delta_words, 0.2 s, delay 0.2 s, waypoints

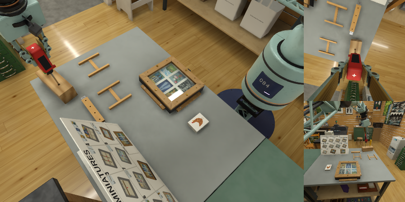R -405 516 492, -21 96 17, -66 -1 -75, 41. Base. Camera 1583, 1 86 51, 100 -1 0

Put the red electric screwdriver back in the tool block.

R right 1 down 23 tipaway 0 close 10 B500500500
